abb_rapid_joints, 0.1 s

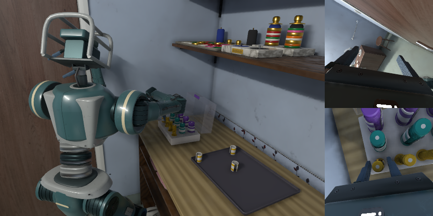R joints 79 21 -85 73 -125 94 105, 596 -170 82, 26 -35 -90, -80 -60 0, 45. L joints 67 -16 0 115 43 110 108, 243 329 451, -49 75 -44, 45 -22 -87, 110. Torso joints 345. Base. Camera -659 -573 667, 88 30 -36, 32 -95 1
T_ROB_R: MoveAbsJ [79.0,21.1,-85.5,73.3,-124.8,94.2,104.6], vmax, fine, tool0;
T_ROB_R: g_MoveTo 45.2;
T_ROB_L: MoveAbsJ [67.4,-15.8,-0.2,114.9,43.4,110.0,107.5], vmax, fine, tool0;
T_ROB_L: g_MoveTo 110.0;
Set_torso [345.0];
Set_base [0.0,0.0,0.0];

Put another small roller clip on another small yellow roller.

T_ROB_R: MoveAbsJ [80.7,21.4,-84.6,74.1,-123.7,96.0,104.1], vmax, fine, tool0;
